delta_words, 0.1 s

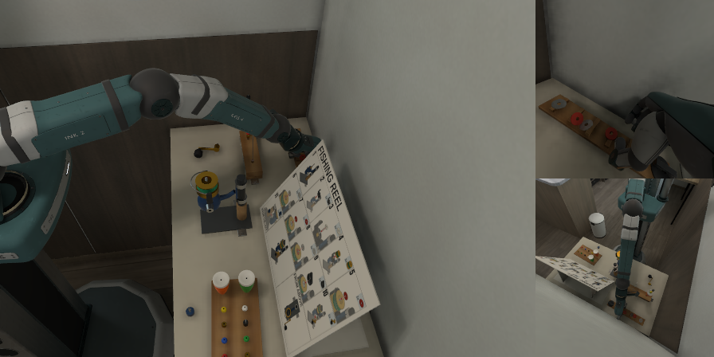R 147 935 860, -5 96 27, 99 2 13, 18, tips 17 24 107, 17 69 107, 7 44 74. Base. Camera 973, 3 77 63, 100 -4 0

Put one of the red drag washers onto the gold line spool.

R down 2 tipaway 0 open 1t500499500i500500500m500500500 B500500500
